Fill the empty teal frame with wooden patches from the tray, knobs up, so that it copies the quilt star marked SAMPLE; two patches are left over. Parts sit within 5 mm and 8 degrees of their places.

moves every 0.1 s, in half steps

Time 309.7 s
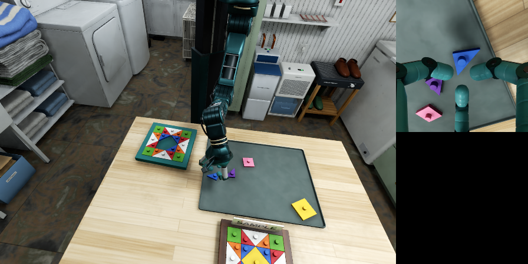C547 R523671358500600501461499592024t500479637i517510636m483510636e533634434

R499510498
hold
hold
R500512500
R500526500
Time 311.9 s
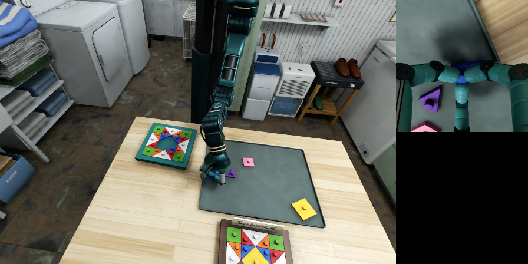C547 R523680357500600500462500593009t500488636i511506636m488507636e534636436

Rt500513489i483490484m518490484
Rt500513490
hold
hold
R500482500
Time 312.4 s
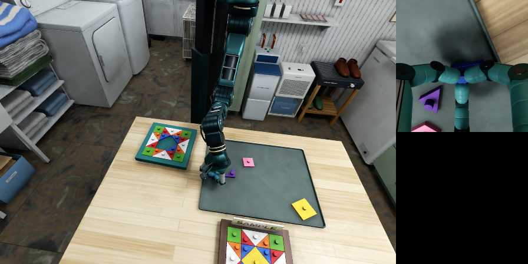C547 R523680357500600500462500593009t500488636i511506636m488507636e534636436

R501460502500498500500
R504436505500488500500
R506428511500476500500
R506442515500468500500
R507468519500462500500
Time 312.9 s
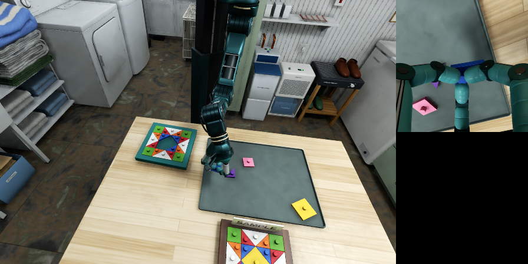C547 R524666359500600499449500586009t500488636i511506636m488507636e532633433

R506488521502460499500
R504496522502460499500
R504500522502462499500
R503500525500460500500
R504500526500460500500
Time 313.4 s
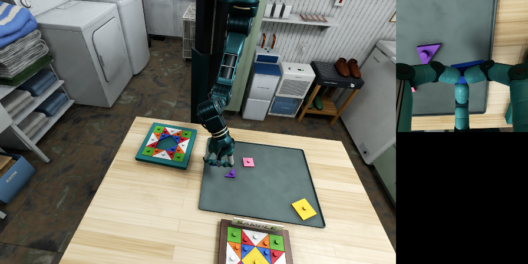C547 R525664365500600500423500563009t500488636i511506636m488507636e530633434

R501500525500460500500
R498500524500462500500
R495500521498462501500
R488500509493466505500
R477500496486470509500
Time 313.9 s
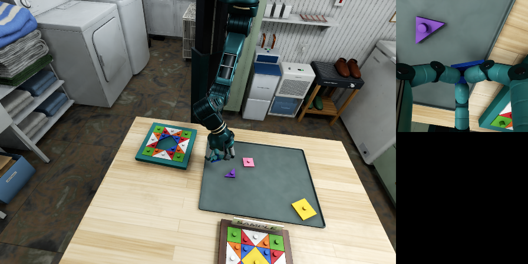C547 R524664370499600497406500534009t500488636i511506636m488507636e529634435

R464500484483474517500
R455502476481478522500
R451502473479478525500
R452500475479478525500
R454498479482476526500
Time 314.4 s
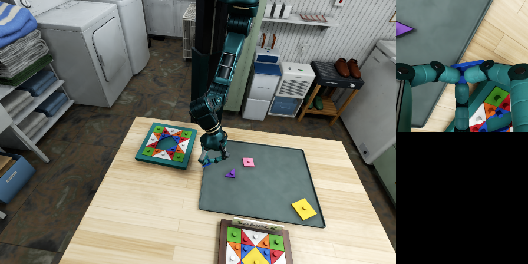C547 R513665364483596478402486514009t500488636i511506636m488507636e527634435

R454496481485474527500
R457494482486474526500
R459492483486474526500
R460492485486474526500
R461492487488472526500
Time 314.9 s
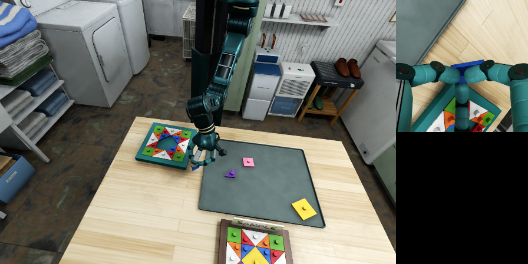C547 R501663359469586461407464495009t500488636i511506636m488507636e526634436

R463490486491472527500
R465490487493472526500
R468490489493472526500
R469490492495470526500
R472490493497470527500
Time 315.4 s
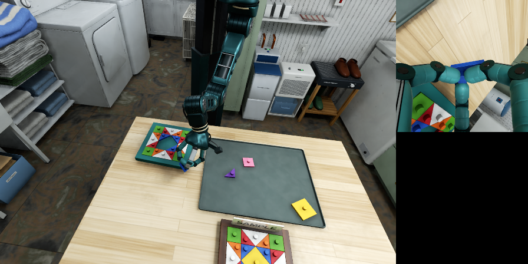C547 R492660355462575446422443476009t500488636i511506636m488507636e524634437

R473490495499470526500
R474492495499470526500
R475492497499470526500
R478492500501470525500
R479492501503470525500
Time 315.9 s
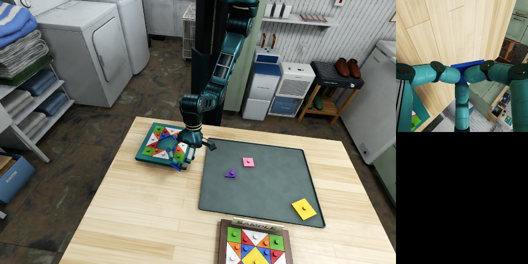C547 R486658354462566435446428458009t500488636i511506636m488507636e523635438

R482496503505470524500
R482498504507468523500
R483498506508468522500
R484498508510470522500
R486500509510470522500
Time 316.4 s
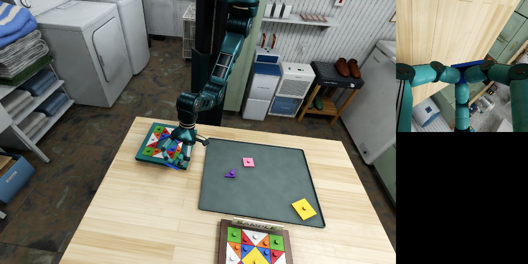C547 R481657355468563429475423442009t500488636i511506636m488507636e522635439

R487502511512468521500
R489504515512468521500
R487504518513470518500
R488506519515470518500
R488504519517470517500
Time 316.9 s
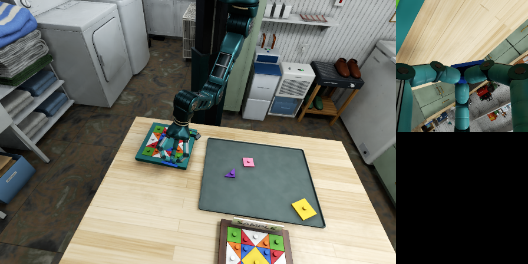C547 R478658359477567429506428430009t500488636i511506636m488507636e521636440

R489506521518470519500
R488508526519470516500t500512491i482491483
R488510530521470516500
R488508530523470515500
R489510532522470513500
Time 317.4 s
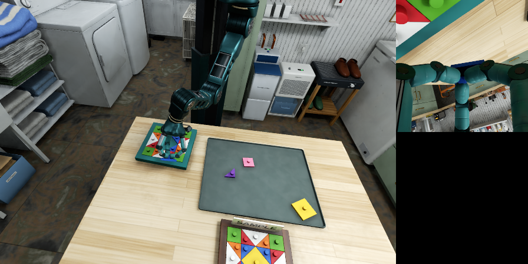C547 R475660366485576437536444425009t500488636i511506636m488507636e519636441

R487510535524472512500
R487510539524472512500
R490508540526472512500
R488508543527472509500
R487508544529474508500
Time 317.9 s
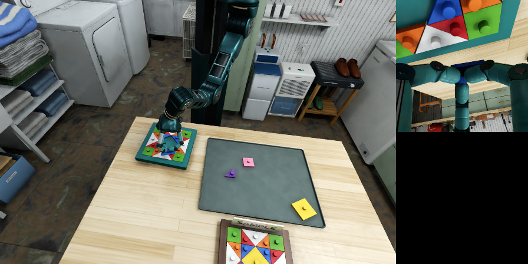C547 R473663377492587452559465427009t500488636i511506636m488507636e518636442

R485506546529474508500
R488506547528474507500
R487504552530476506500
R488502554532476505500
R489500555533478503500
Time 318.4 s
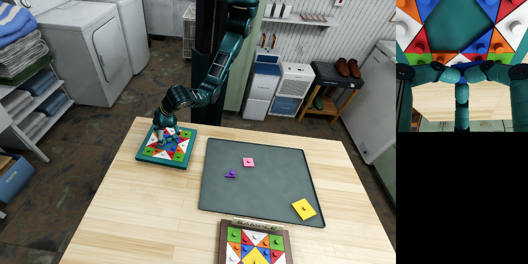C547 R469664390495597475576487437009t500488636i511506636m488507636e517636443

R491500557532478501500
R491498557532478499500
R492496552529476498500
R490498530521472499500
R488500507510466498500
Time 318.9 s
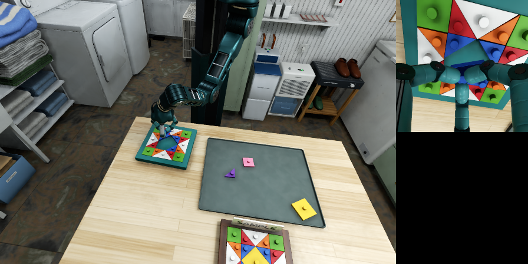C547 R467664403499600499588501453009t500488636i511506636m488507636e516637444

R486502490504462499500
R484500487499460498500
R484500487500460500500
R484500487500460500500
R488500485500460500500
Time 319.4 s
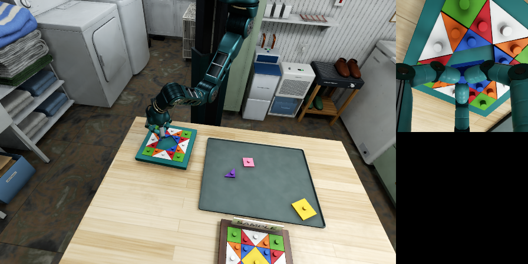C547 R463664401500600501599500486009t500488636i511506636m488507636e514637445

R491500486498464501500
R495500491498476501500
hold
hold
hold
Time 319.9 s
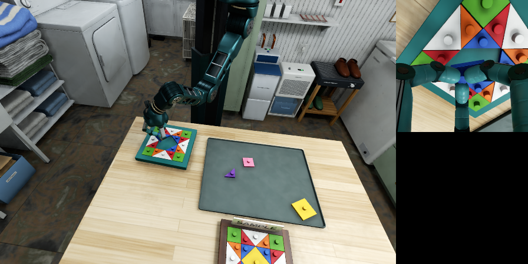C547 R462664399500600500600500504009t500488636i511506636m488507636e514637446

R498500494500484500500
R496500489500468500500
R495500487500460500500
R495500487500460500500i482491483
R497500486497462499500i482491483
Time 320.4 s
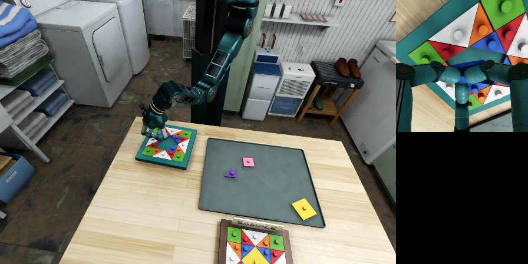C547 R461664396500600501596500529009t500488636i511506636m488507636e513638447

R500502487497462499500i482491483
R500508489498462501500i482491483
R503516490500464500500i482491483
R502526493500472500500i482491483
R502532495500480500500i482491483
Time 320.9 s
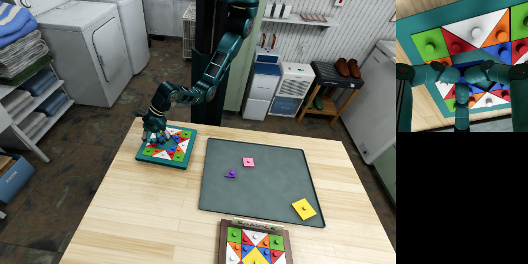C547 R461668393500600500582500557009t500488636i511506636m488507636e512639449

R502524499i482491483
Ri482491483m518489484
Ri482491483m518489484
Ri482491483m518489484
Ri482491483m518489484
R501506497500498500500i482491483m518489484
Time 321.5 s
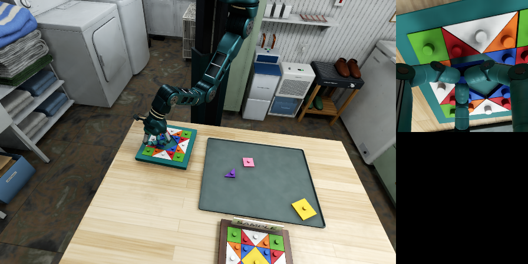C547 R461671393500600500580500560009t500488636i511506636m488507636e513640450

R501514497500496500500i482491483m518489484
R501518497i482491483m518489484
R500516500i481491483m518489484
R500514500i481491483m518489484
R501512502i481491483m518489484
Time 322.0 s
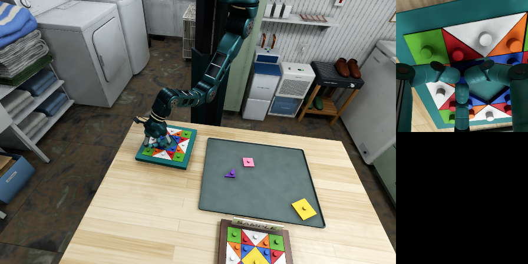C547 R461674393500600500579500562009t500488636i511506636m488507636e514641451

R498510501i481491483m518489484
R498508501i481491483m518489484
R497506499i481491483m518489484
R497506499i481491483m518489484
Ri481491483m518489484
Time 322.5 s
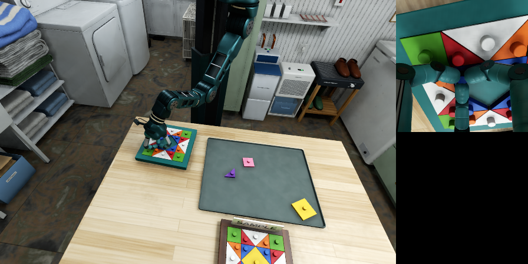C547 R461676393500600500579500562009t500488636i511506636m488507636e514641451

Ri481491483m518489484
Ri481491483m518489484
Ri481491483m518489484
Rt500509494i485493488m514491489
R500500500t500503498i494497496m505497497
R500498500t500499500i501500500m499500500
Rt500498500
Rt500498500i502501500m498501500
R500498500t500498500i502501500m498501500
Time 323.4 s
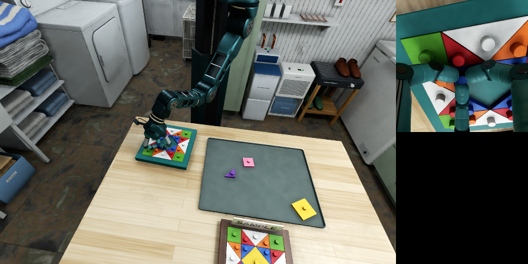C547 R460676393500600500579500562012t500486636i512507636m487507636e513641451

Rt500494500i505503500m495503500
Rt500494500i505503500
Rm497502500
hold
hold
